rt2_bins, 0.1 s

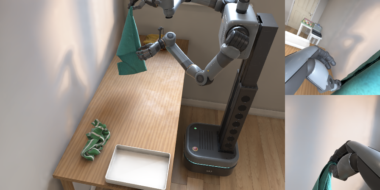R 693 60 581, 73 22 -65, 66 -49 57, 0, tips 17 46 120, 24 58 125, 6 56 124, -13 52 121. L 633 123 327, 94 2 -34, 2 -100 -1, 42, tips 17 -18 124, 26 -76 125, 6 -76 124, -15 -76 121. Base. Camera 393 1519 1208, 12 -74 -66, -99 -16 1

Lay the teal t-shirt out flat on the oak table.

0 128 128 128 128 128 128 255 128 128 128 128 128 128 128 128 128 128 128 128 128 122 128 128 128 128 145 128 128 128 128 128 128 128 128 128 128 128 128 128 128 128
